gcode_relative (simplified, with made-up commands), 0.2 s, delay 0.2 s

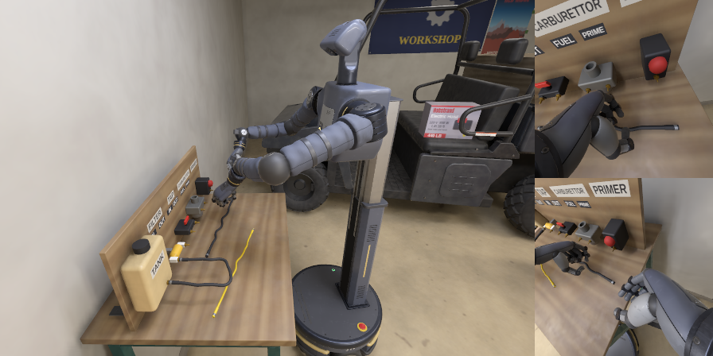R 465 -227 106, -36 68 -64, 90 8 -42, 21, tips 15 29 124, 21 65 125, 4 65 125, -12 65 122, -27 68 110. L 541 -47 51, -12 -32 -94, -98 -13 17, 11, tips 17 -29 107, 18 -65 107, 6 -44 74, -10 -40 66, -21 -39 60. Base. Camera 492 964 655, -12 -89 -44, -99 15 -2

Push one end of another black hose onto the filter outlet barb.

T1 G91 G1 X0.0 Y0.0 Z0.0 A0.0 B0.0 C0.0 S20.7
T2 G91 G1 X-5.6 Y-22.1 Z-8.7 A-0.6 B-3.4 C-7.6 S10.8
